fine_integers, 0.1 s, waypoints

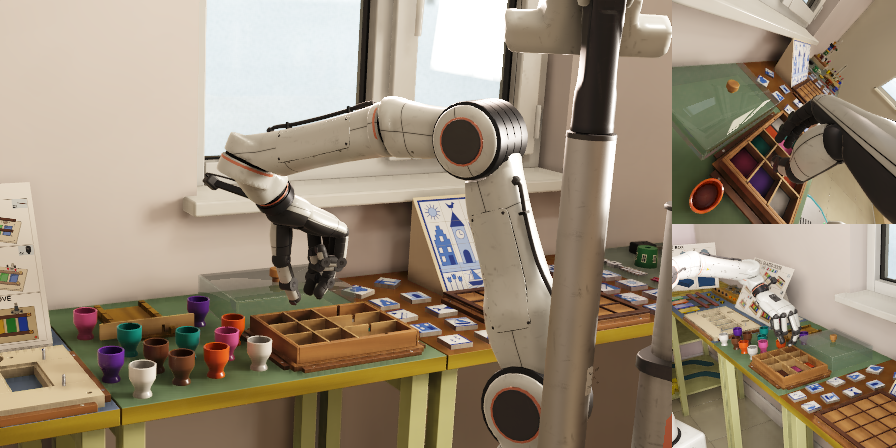R 594 -118 877, -1 -9 -100, -3 -100 9, 25, tips 22 43 176, 33 90 178, 9 90 178, -14 58 91, -31 56 82. Base. Camera -564 1143 1382, 64 -74 -22, -75 -66 4
59406,-11766,87701,30496,-409,-78,2544,2192,4318,17608,3341,8964,17767,926,9021,17771,-1442,5813,9111,-3074,5637,8158,0,0,0

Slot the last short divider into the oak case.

63204,-8223,88347,30259,3175,324,2564,2193,4304,17611,3340,8980,17770,939,9055,17766,-1442,5722,9402,-3074,5637,8358,-48,-65,1
